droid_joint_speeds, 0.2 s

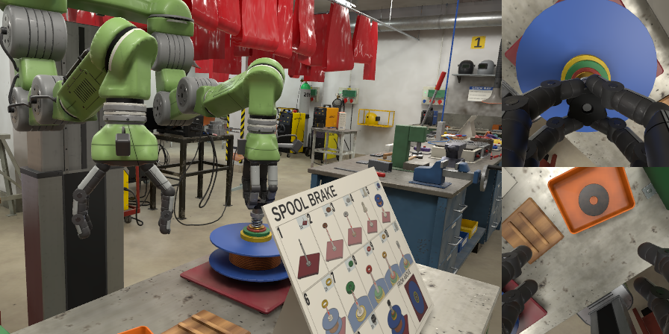R joints 11 2 86 24 126 137 -118, 566 -297 1050, 8 -5 -100, -58 -81 0, 96, tips 18 -56 146, 18 56 147, -18 56 147, -18 -56 146. L joints -19 13 80 12 132 131 -67, 565 31 1025, 0 0 -100, 78 -63 0, 0, tips 22 7 144, 18 -8 142, -18 -8 143, -18 11 145. Torso joints 771. Base. Camera 1067 -647 1254, -60 78 -18, 78 62 5

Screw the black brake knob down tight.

[0.00, 0.00, 0.00, 0.00, 0.00, 0.00, 0.00, 0.24, 0.000, 0.000, 0.000, 0.000, 0.000, 0.000, 0.000, 0.000, 0.000, 0.000, 0.000, 0.000, -0.01, 0.02, 0.11, -0.20, 0.06, -0.12, -0.97, 1.00, 0.000, 0.000, 0.000, 0.000, 0.000, 0.000, 0.000, 0.000, 0.000, 0.000, 0.000, 0.000, 0.000, 0.000, 0.000, 0.00]
